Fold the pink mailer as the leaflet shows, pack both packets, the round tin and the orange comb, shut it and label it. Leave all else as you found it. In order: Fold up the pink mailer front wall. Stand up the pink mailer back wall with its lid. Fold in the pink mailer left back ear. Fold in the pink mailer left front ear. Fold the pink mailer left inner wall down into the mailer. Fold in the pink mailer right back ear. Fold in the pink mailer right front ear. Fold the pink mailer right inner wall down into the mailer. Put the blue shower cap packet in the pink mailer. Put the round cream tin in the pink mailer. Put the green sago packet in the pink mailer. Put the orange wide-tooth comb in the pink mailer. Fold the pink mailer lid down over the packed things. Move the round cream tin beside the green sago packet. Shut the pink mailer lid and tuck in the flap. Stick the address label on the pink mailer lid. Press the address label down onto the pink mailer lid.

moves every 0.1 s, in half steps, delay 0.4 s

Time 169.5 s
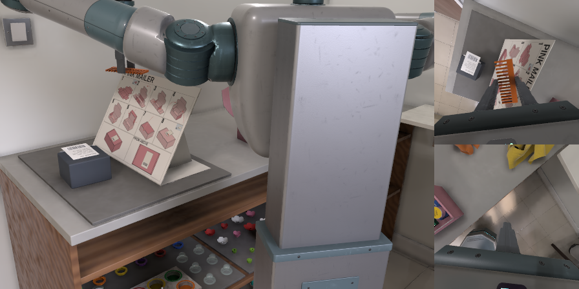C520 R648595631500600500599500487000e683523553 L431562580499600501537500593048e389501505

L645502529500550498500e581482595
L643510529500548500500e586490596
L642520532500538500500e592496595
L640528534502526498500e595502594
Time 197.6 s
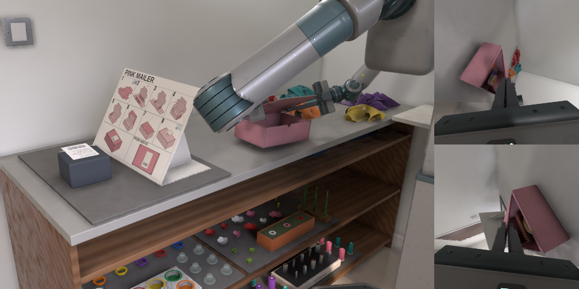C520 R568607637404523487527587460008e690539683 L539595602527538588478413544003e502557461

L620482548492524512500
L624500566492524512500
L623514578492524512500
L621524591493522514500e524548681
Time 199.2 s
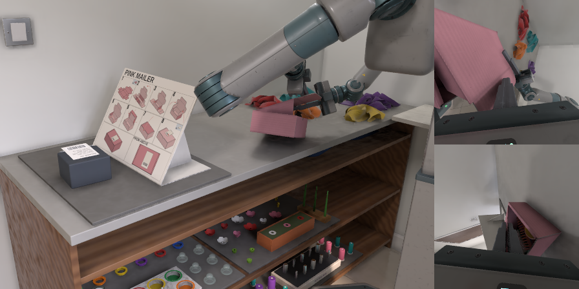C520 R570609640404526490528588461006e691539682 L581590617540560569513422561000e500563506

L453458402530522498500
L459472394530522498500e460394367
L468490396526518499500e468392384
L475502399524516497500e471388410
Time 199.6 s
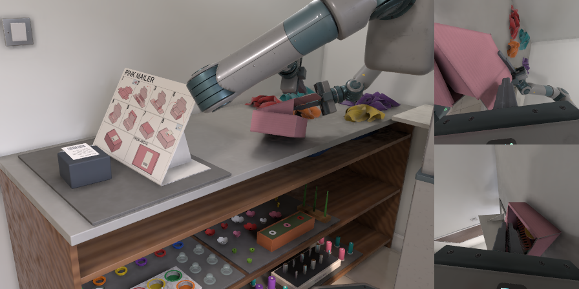C520 R570609640404526490528588461006e691539682 L576583611545552572516415550000e496558497

L480518404518508498500e489420419
L487538407510498500500e515470407
L499554416504490501500e542524399
L511562436500488500500e560562408
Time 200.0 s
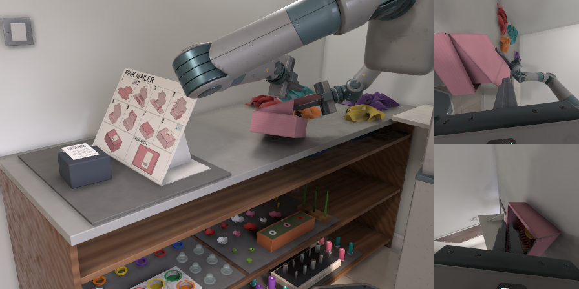C520 R570609640404526490528588461006e691539683 L570579595554540574521408534000e490543475

L517564456498486500500e569580422
L519566472498486500500e575586437
L520570490498484502500e580596451
L524574505498482502500
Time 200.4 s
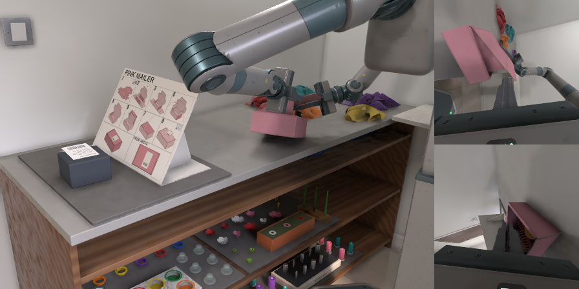C520 R570609640404526490528588461006e691539682 L568585581554535577520406528000e491536460

L528576525496480503500
L529574549496476501500
L526562556496478501500e620630507
L517540543
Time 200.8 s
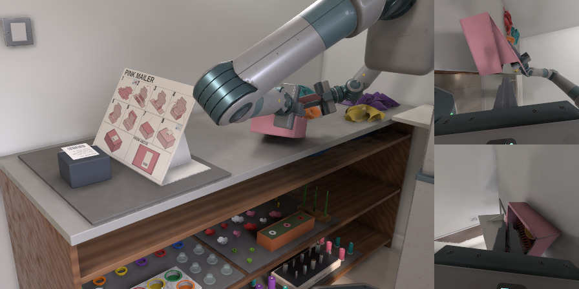C520 R570609640404526490528588462006e691539683 L571596576548535580518407531000e502549448

hold
hold
hold
hold
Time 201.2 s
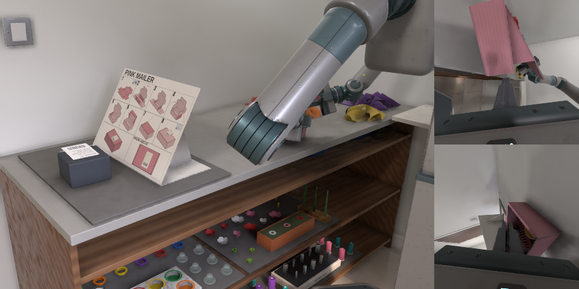C520 R570609640404526490528588461006e691539683 L575608584538537585515407534000e519569447

hold
hold
L502500500
L502500502
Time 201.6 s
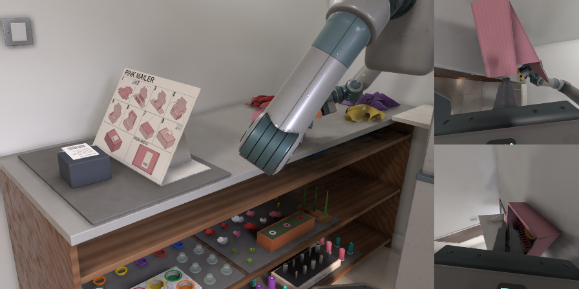C520 R570609640404526490528588461006e691539683 L575609585536538585514407535000e525575448

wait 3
L491498504
L477500507
R500496498 L461508508496500503500
R500492498 L450516506491500504500
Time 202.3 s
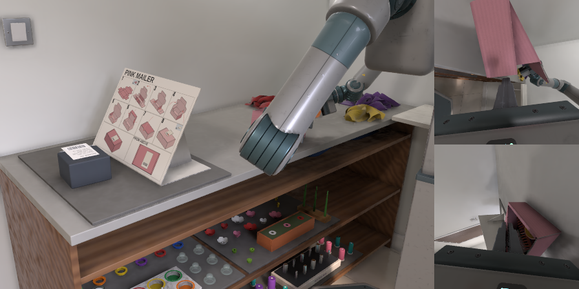C520 R570609640404526490528588461006e691539683 L576609586536538585514407535000e525575448

R500490498 L442524506487500507500
R501490496 L439528509485500507500
R503490495 L439530513485500507500
R503490495 L442532516485500507500
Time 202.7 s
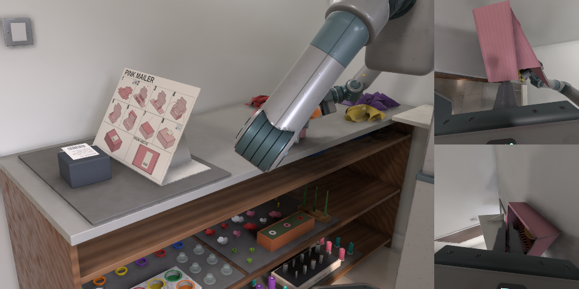C520 R570609640404526490528588461006e691539683 L572610587536539585515408536000e523574449

L445532520485502507500
R501492496 L446534524485502507500
L449534529485502507500
L452534533485500507500
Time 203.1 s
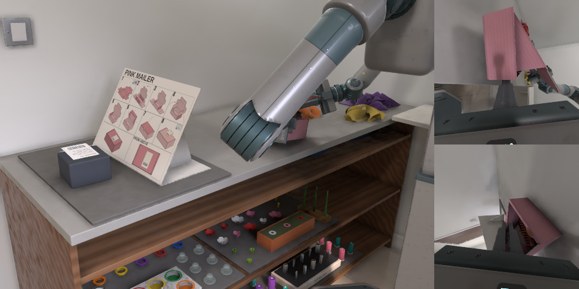C520 R570608641404527491528588461006e691538683 L562615589535547581518411543000e516570453

R501498496 L456534534483500508500
L460532535485500505500e474494561
L473524526489500504500
hold
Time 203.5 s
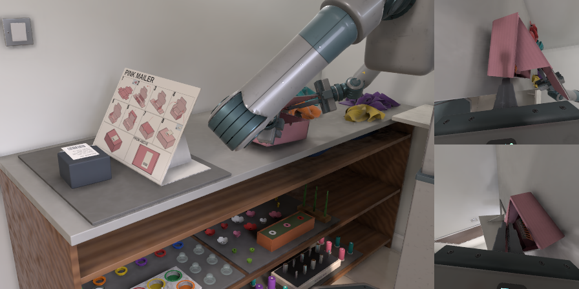C520 R570607641404527491528588461006e692538683 L554620593534554577522416550000e509567460

R501498494
hold
hold
hold
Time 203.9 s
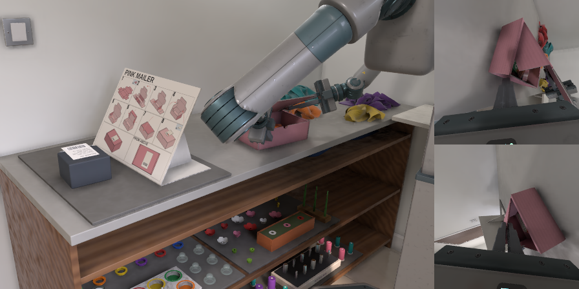C520 R570607641404527492528588461006e692538683 L547625598532561572525421556000e505566468

R496504499498498498500 L503492477
R494508501493498497500 L504480452500500500540
R491500508483498489500 L495454427498502502540
R492486510474500483500 L480432416497504505540
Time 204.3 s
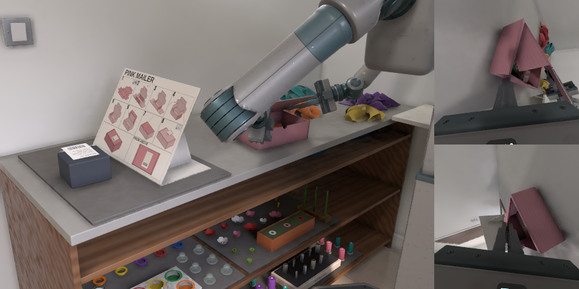C520 R570607641404526491528588461006e692538683 L547625598532562572525421556000e505566469

R491476514464500477500 L460416427490510512521
R489474517460502476500 L446412446481518518500
R488474519460502476500 L432414479477522525500
R488474521458502476500 L426418507473526528500
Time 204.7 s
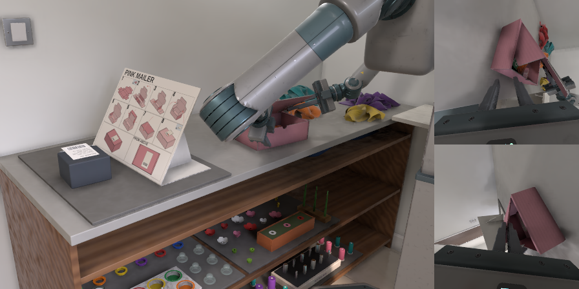C520 R569608641405529488531585457006e691538683 L547622591532562572526422557050e505563464

R486476523458502476500 L432424535473526528500
R486476523458500474500 L446428556471526529500
R486478523458500474500 L476438572471526529500e449452658
R486480523458502474500 L509448584472526530500e461458682
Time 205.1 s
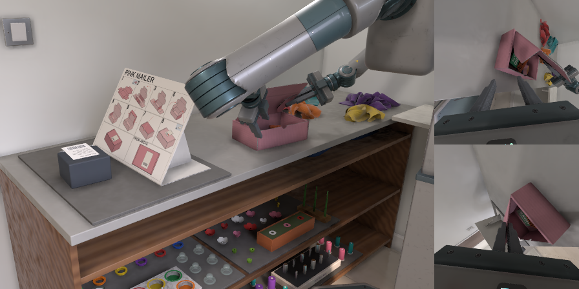C520 R567604644410539481542568440006e692531685 L538608584530572563538430561061e497549459

R485482524460502476500 L540462586474526530500e478466697
R485484526460502476500 L563474585474526530500e494468704
R485486526460502476500 L571486583474526530500
R483486526458502474500 L573494583474526532500
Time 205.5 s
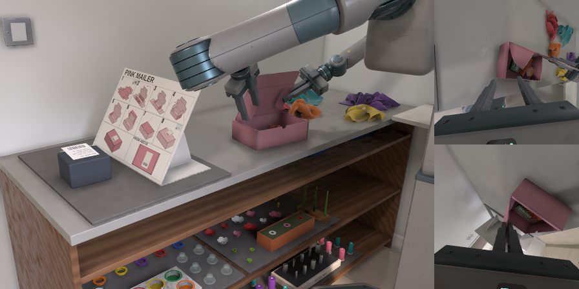C520 R565601648416546470551545426006e692526686 L530598593526585547557448563061e488540476

R483488526458502474500 L573502583474524532500
R481490526458502474500 L571510585476524530500
R481492526458502476500 L572516589480518523500
R480494523461502478500 L570518590487512515500
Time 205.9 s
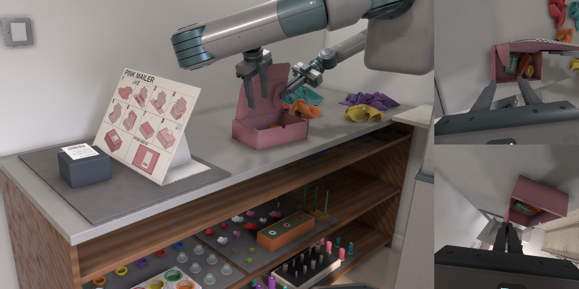C520 R563599652423550460555519419006e690526687 L539594607517594530573468560061e486534508

R487494515470502484500 L552514565
hold
L510502510
hold
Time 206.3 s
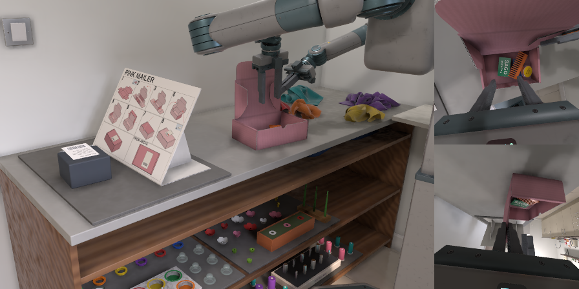C520 R560599657431550448556491417006e684527688 L551596621505599516584487553061e494530540

R499496496
hold
L502498498
hold
